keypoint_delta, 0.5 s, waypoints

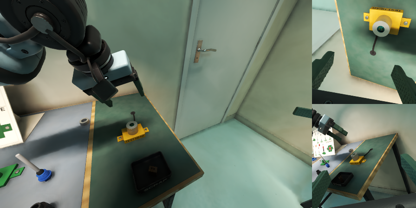R 325 146 150, -85 7 53, 53 19 83, 110. L -92 155 267, 17 87 47, -95 27 -17, 90. Base. Camera 333, 0 56 83, 100 0 0

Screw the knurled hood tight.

done
